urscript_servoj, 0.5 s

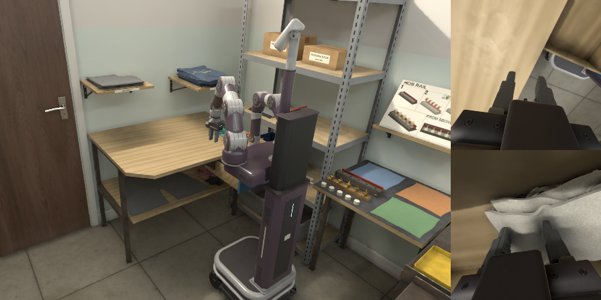R joints 11 48 39 94 -15 7 4, 332 -250 686, -14 0 -99, 0 -100 0, 54. L joints -24 29 18 90 -2 40 -53, 460 16 920, 4 1 -100, -98 -21 -4, 35. Torso joints 679. Base. Camera -1019 1169 1744, 69 -58 -43, -62 -78 6
servoj([0.1977, 0.8443, 0.6849, 1.6348, -0.2665, 0.1141, 0.0742]) # right
rq_move(110) # right
servoj([-0.4183, 0.5146, 0.3189, 1.5714, -0.0307, 0.7046, -0.9227]) # left
rq_move(161) # left
set_torso([0.679])
set_base([0.000, 0.000, 0.0000])

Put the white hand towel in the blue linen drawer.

servoj([0.1929, 0.7760, 0.6572, 1.7194, -0.2203, 0.1213, 0.0312]) # right
servoj([-0.4185, 0.5132, 0.3193, 1.5729, -0.0307, 0.7036, -0.9226]) # left
set_base([0.000, 0.000, -0.0001])
